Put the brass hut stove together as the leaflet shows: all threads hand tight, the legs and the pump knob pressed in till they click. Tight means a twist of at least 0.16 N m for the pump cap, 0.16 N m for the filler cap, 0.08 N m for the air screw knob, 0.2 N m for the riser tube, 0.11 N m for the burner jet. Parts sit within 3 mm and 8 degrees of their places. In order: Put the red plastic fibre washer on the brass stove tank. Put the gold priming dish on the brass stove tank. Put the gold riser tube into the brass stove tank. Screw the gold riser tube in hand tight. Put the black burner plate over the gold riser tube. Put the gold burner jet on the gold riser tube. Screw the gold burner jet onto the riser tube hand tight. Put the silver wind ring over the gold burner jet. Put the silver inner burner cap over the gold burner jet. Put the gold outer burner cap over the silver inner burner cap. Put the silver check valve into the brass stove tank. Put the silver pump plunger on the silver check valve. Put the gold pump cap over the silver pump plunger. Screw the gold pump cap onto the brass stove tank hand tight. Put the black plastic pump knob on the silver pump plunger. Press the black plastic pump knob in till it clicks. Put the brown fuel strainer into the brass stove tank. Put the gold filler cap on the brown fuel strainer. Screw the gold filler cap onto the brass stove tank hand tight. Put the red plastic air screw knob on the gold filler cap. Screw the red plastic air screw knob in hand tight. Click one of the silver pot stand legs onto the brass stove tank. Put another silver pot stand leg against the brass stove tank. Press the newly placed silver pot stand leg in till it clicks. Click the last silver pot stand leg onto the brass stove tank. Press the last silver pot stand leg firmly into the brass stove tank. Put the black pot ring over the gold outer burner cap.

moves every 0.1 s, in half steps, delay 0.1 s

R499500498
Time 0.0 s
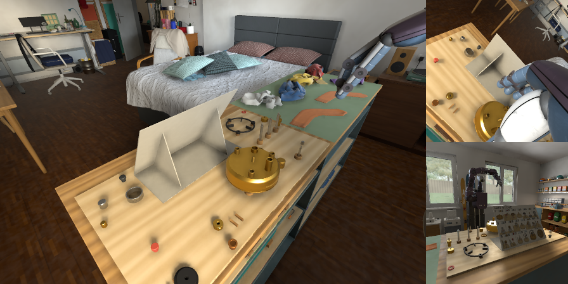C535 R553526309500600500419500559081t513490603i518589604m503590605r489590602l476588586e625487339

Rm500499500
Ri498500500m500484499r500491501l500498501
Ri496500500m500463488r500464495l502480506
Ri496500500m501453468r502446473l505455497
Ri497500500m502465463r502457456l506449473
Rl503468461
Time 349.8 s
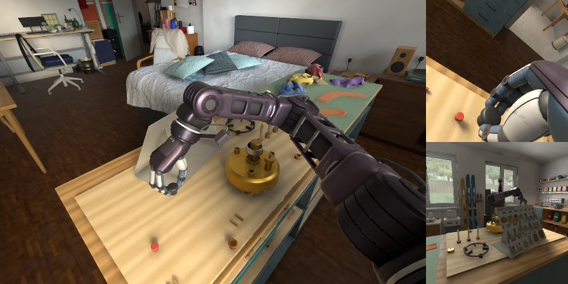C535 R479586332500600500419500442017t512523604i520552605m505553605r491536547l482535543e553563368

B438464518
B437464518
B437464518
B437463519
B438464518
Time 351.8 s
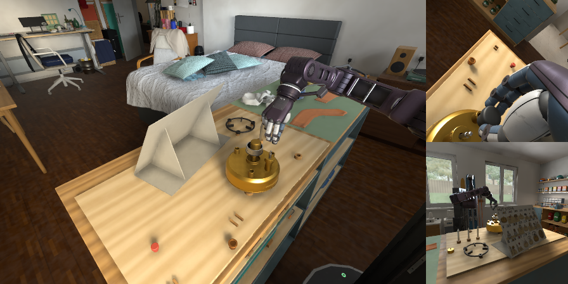C535 R546586378500600500430500428017t512523604i520552605m505553605r491536547l482535543e613563429

hold
hold
hold
hold
R500514504
R501528512
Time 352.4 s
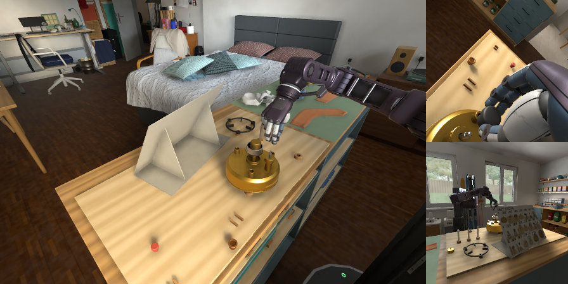C535 R546586378500600500430500428017t512523604i520552605m505553605r491536547l482535543e613563429

R502534510
R501532503
R499520497
hold
hold
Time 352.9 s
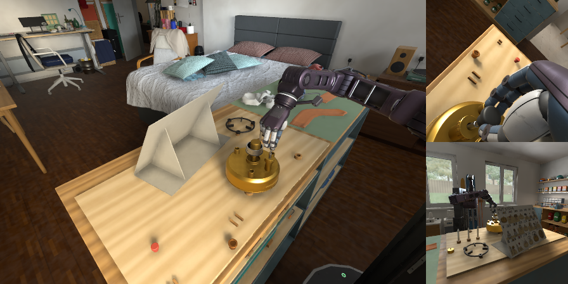C535 R546593380500600500430500428017t512523604i520552605m505553605r491536547l482535543e616564429

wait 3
R499502497
hold
R499500497
hold
Rt503511498i498491498m500498500
hold
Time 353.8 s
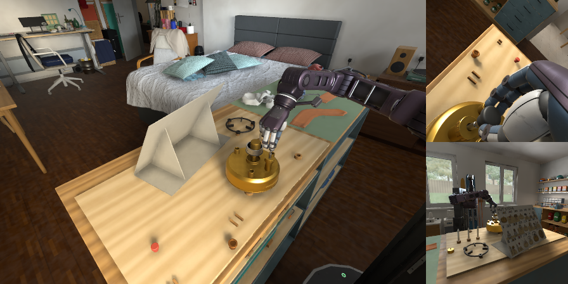C535 R545594380500600500430500428017t512523604i520552605m505553605r491536547l482535543e616564429

R498502499499500497500
R498506499498500495500
R498514499498500495500
R499520497
hold
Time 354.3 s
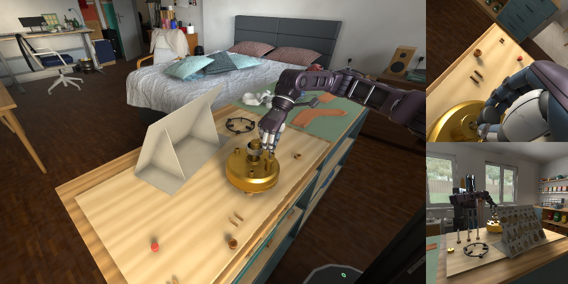C535 R545596380503600499430501428017t513523605i519553606m505553605r491536547l482535543e615564429

R502504496
hold
hold
Rt501508498i499493498
Rt500503499i500498499m500499499
Rt500499500i500501500m500501500
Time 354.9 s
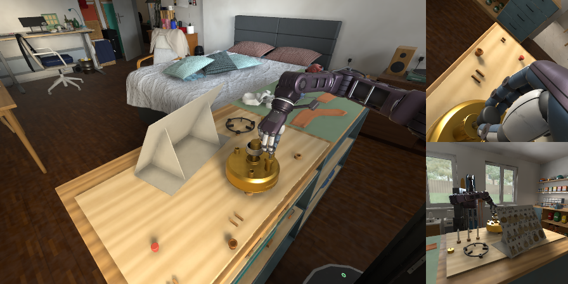C535 R545597380503600499430501428017t513523605i519553606m505553605r491536547l482535543e616564429

Rt500497500i500503500m500504500
Rt500495500i500505500m500506500
Rt500494500i500509500m500507500r500500501l500498502
Rt500497500i500506500r500498505l500499502
Rt500499500r500499504l500498504
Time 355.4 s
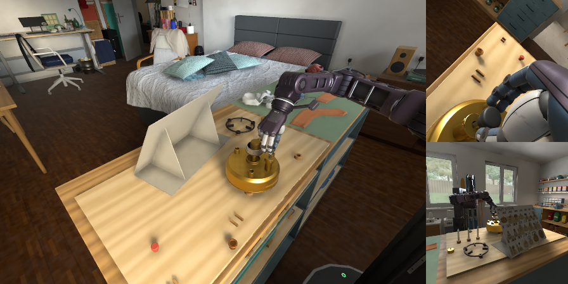C535 R545597380503600499430501428028t513517605i519558606m505559605r491536548l482535543e616564429

R499498497t500501500
R501492498502500501500r500500502l500500501
R501484498503500504500l501500501
R502480496502500505500r500500502l501500501
R502482496502500505500
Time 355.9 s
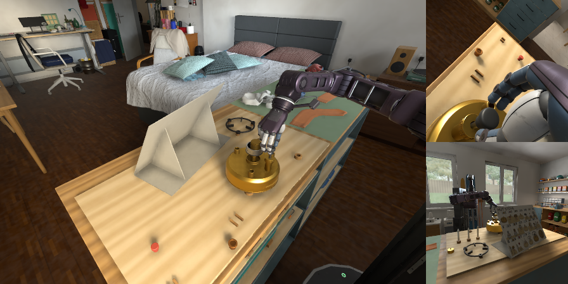C535 R545596380502600499430501428032t513517605i519562606m505561605r491534553l481533547e616564429

R501490498r500500502l500500501
Rl500500501
R499498497l500500501
Rr500499501l500500501
Rt500506500i500494500m500495500
hold
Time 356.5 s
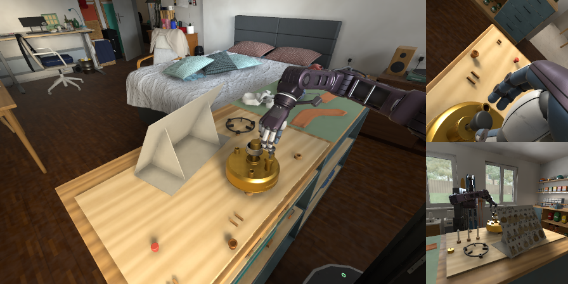C535 R545593380500600500430500428032t513517605i519562606m505561605r491534555l482533549e616564429

Ri500493500m500495500l501500501
Rt500505500i500493500m500495500
Rt500504500i500493500m500495500
Rt500505500i500493500m500495500
Rt500505500i500493500m500495500
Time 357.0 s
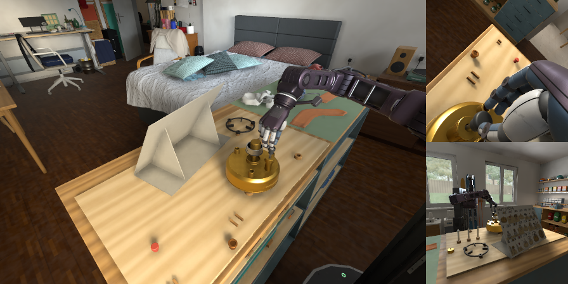C535 R545593380500600500430500428015t513525605i520551606m505554605r492534556l482533550e616564429

Rt500505500i500493499m500495500
Rt500505500i500494499m500495500
Rt500505500m500495500
Rt499506500m500495500
R501506498t500504499i500498499m500498499
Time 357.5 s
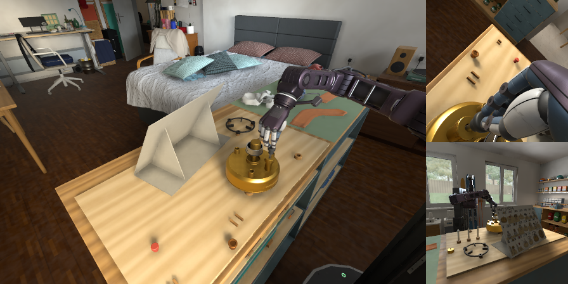C535 R545593380500600500430500428000t513532605i520542605m505546606r492534556l482533550e616564429

R501512498t501513495i498494498m500494497r500500498l500500499
R499514497t503523489i497489495m499490494r500500497l500500498
R499516497t504528485i496485493m499487493
R498522499r500500497l501500498
R496526498l501500498
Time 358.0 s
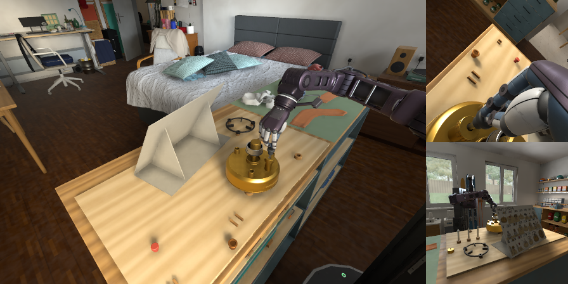C535 R546594380499600500430500428000t512539603i520540605m503539603r492533553l482533548e616564429

Rt504521487i497489494r500500498
Rr500500498l500500498
R496524503r500500498
Rr500500498l500500498
Rr500501498
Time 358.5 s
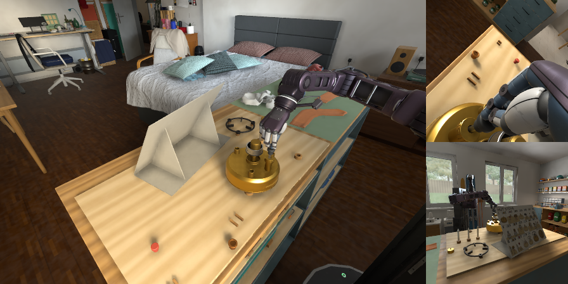C535 R545595379499600499430499428000t513542602i519538604m504539603r492533550l482533546e616564429

Rl500501498
R496520503t503521488i497491495m500492495
R496500503t502510494i499499499m500500498r500500501l500500501
R495478497t501489501i502514502m501515502l501498502
R479458470500508500500t500472503i501526502m501522503r500500504l500499504
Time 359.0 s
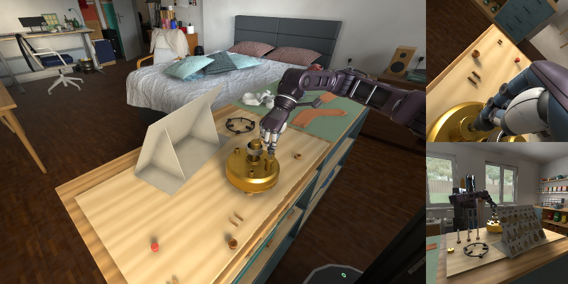C535 R545594379500600500431500428000t512542602i519539604m504539602r492534548l482534544e616564429

R466454437500516500500t500471504i500522501m501519503r500500504
R450480406502524501500i499515500m501515501l500500503
R439510392502528501500
R436530391500530500500r500500502e401462447
R437540393499530502500m500502500l500500501
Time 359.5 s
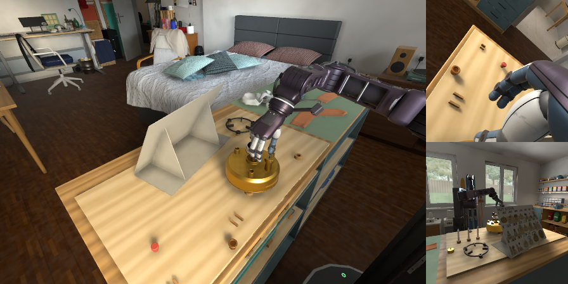C535 R533590360501600501418501442038t513514605i520565606m506565605r492534553l482532548e598557424

R439548397499528502500r500500502l500500501
R441560398499526502500
R445572404499526502500
R449584413499524502500
R460594431499520502500e442532423
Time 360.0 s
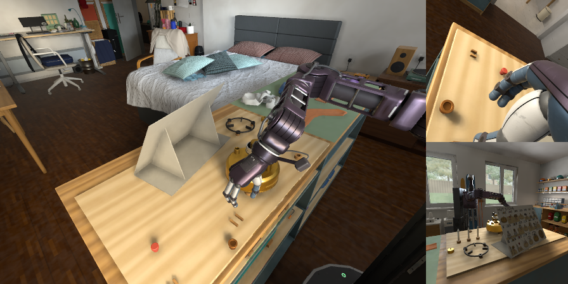C535 R517605333501600500407501464040t513513605i520566606m506566605r492534555l482532549e573552403

R474596454499514502500e460538440
R487582476e480536468
R497562492
R502532501
hold
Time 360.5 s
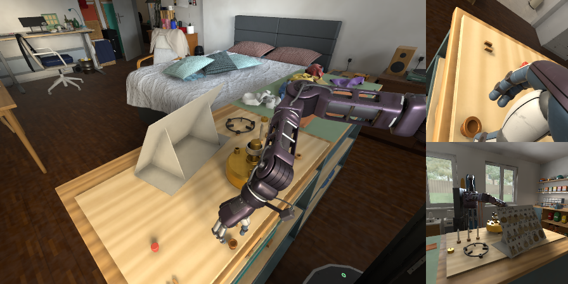C535 R511625325501600500404501472040t513513605i520566606m506566605r492534555l482532550e563561390

hold
hold
R503500499
R503502499
R504516500
R506530501
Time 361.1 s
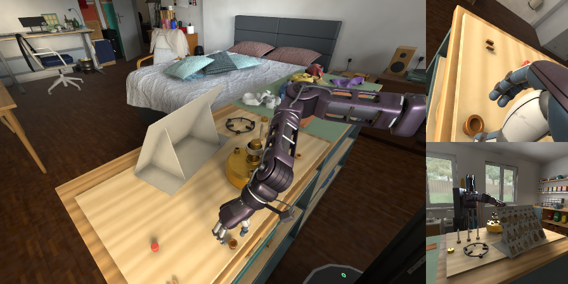C535 R512626325500600500404500472040t513513605i520566606m506566605r492534555l482532550e563562390

R504538500
R503534499
R503522499
hold
hold
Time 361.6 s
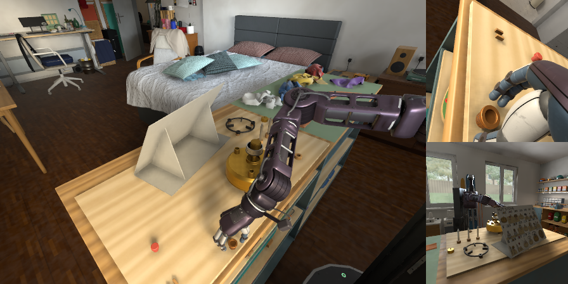C535 R512634325500600500404500472040t513513605i520566606m506566605r492534555l482532550e563566389

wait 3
R503498499
hold
hold
Rt500506499i500494499m500495500
hold
Rt500505500i500495500m500495500
Rt500504500i500496500m500495500
Rt500503500i500496500m500495500
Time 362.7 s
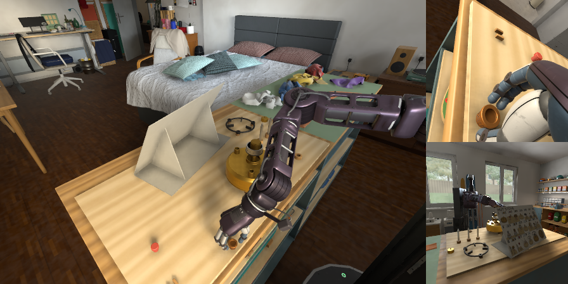C535 R512634325500600500404500472030t513518604i520560605m505561605r492534555l482532550e563566389

Rt500504500i500495500m500495500
Rt500504500i500496500m500495500
Rt500504500i500496500m500495500
Rt500501500i500499500m500499500
Rt500507498i500497499m500498498r500500499
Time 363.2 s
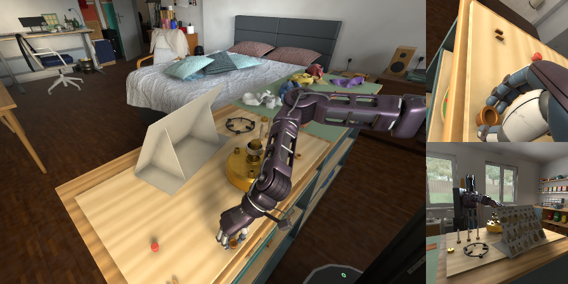C535 R512634325500600500404500472020t513522605i520555605m506555606r492534555l482532550e563566389

Rt501513496i499495498m500496497r500500497l501501498
Rt501515495i499493498m499494497
R503494499
R503476499t501513496i499492498m500493498r500500498l500500498
R502450501m500493498r500500498
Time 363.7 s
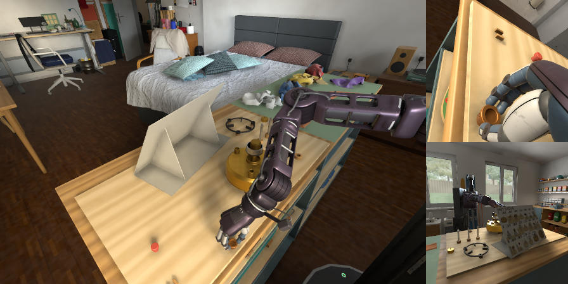C535 R512634325500600500404500472018t513524604i520555605m505554604r492534553l483533548e563566389

R496420509r500500498l500500498e505456516
R489398522
R482392542r500500498l500501498
R479396561
R476404580
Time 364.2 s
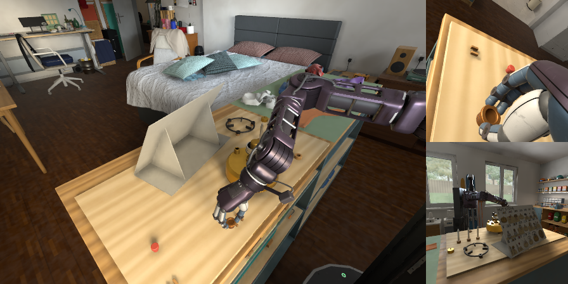C535 R510613330500600500404500472017t513524604i520555605m505554605r492534550l482534545e566556395

R477414593i498492498r500501498l500501499
R485426604e548478552
R495436611
R508448615
R521458617i499491497r499501499l500500499
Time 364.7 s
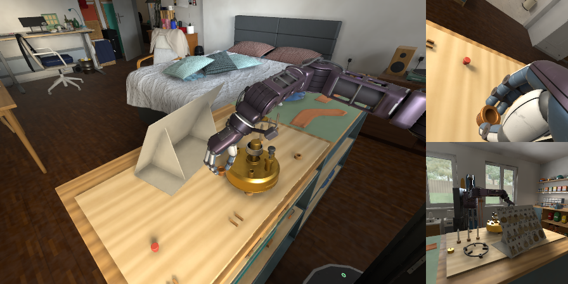C535 R505592356500600499404500472018t513524604i520555605m505554605r492535548l482535543e578550408

R538472619
R553484615
R568500607
R579516599
R586534584
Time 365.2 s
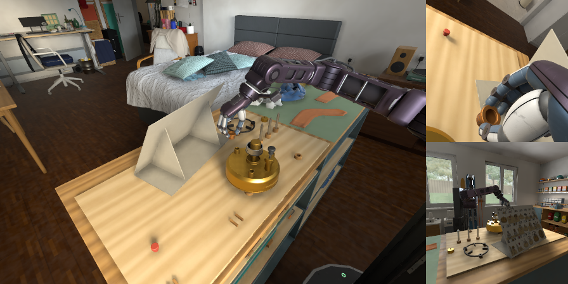C535 R516586387500600499404500472017t513524604i520554605m505554605r491535547l482535542e597556423

R587552572
R576570550e591546520
R559584534
R531574513
R512558503
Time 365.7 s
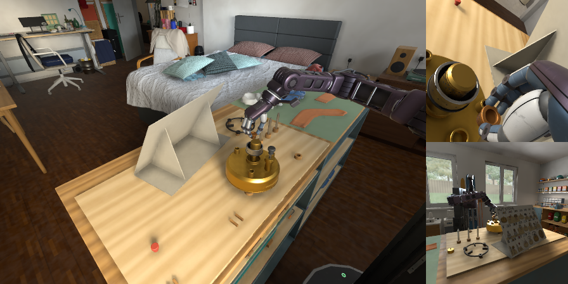C535 R536601404499600499404499472017t513524604i520554605m505554605r491536547l482535542e622567430

R501532498
hold
hold
hold
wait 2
R497500496
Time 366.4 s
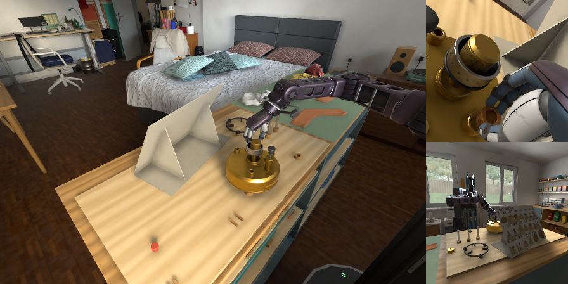C535 R538609405500600500404500472017t513524604i520554605m505554605r491535547l482535542e624568430

hold
hold
hold
R504502495
R506506496
R504512497
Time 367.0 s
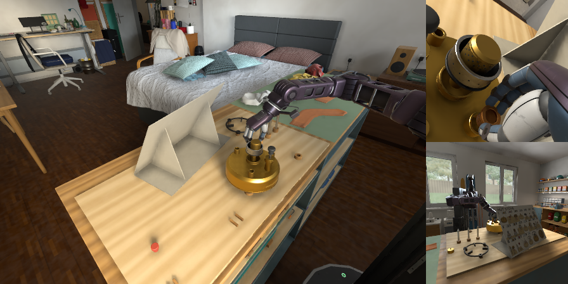C535 R538609405500600500404500472017t513524604i520554605m505554605r491536547l482535542e624568430

R502514496
hold
hold
hold
R499508497
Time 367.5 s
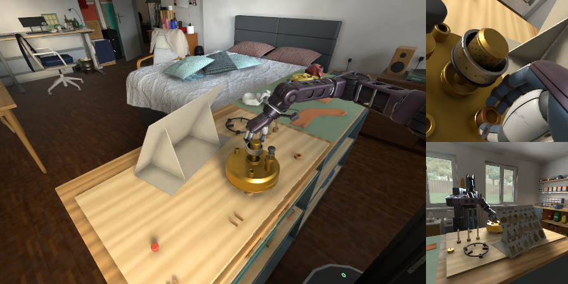C535 R538611405500600500404500472017t513524604i520554605m505554605r491536547l482535542e624568430

R497516496
R497512496
hold
hold
hold
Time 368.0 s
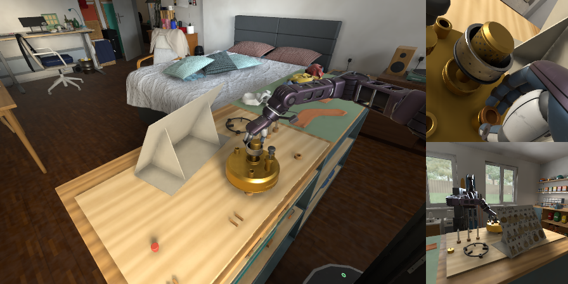C535 R538613405500600500404500472018t512524604i520554605m505554605r491535547l482535542e624568430

hold
Rt501507499i499496499m500497499
Rt501500500i500500501m500499500
Rt500498500i500502500m500502500
Rt500497500i500504500m500505500
Rt500490500i500511500m500512500r500500501l500500501
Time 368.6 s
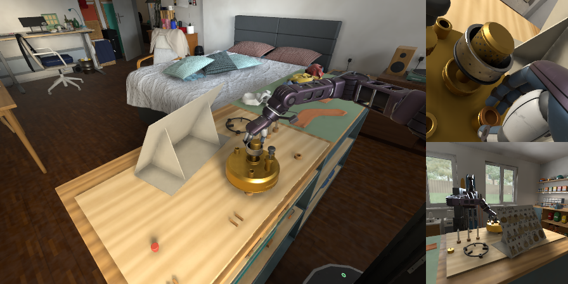C535 R538613404500600500404500472021t512521604i520555606m505554605r491536547l482535542e624568430

Rt500486500i500514500m500516500r500499505l501498504
Rt500489500i500511500m500511500r500499504l500499503
Rl501499505
Rr500498503
Ri500501500l501499503
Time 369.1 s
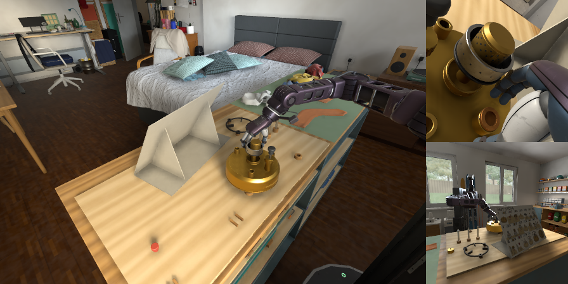C535 R538613404500600500404500472049t512508604i520570605m505570605r491534551l482534546e624568430

R501488498m501500500r500499503
R501466498l500500501
R506454519498512499500l500500501e511508501
R518456554496536498500r500501501e530516502
R528466587496558500500e548518501
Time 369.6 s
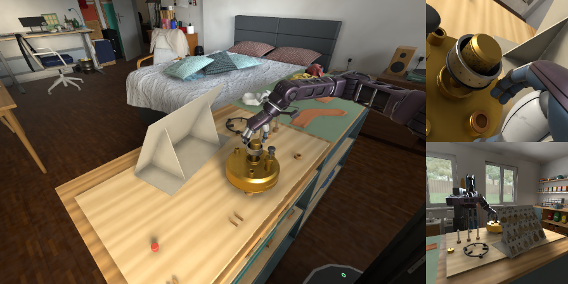C535 R538608406500600499403500475050t512507604i520570605m506570605r491533554l482533550e625568430

R537482607496570500500e554518500
R539494615496576500500e550516498
R540502618495578502500e542514496
R540508618495578502500e537498498
R542512619495578502500e527488500
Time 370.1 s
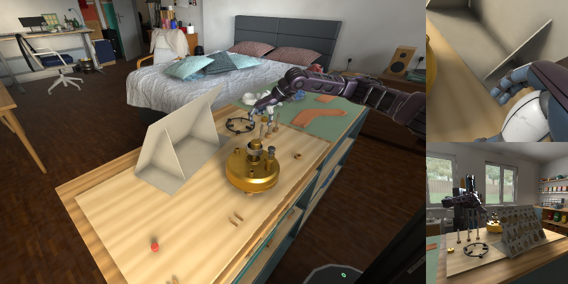C535 R548603433497600494407500536050t512507604i520570605m506570605r492534555l482533550e637573430

R542514619496578503500e515486501
R539516617498578504500e508480502
R539520617500580504500
R538524614500578504500
R538530614499576506500
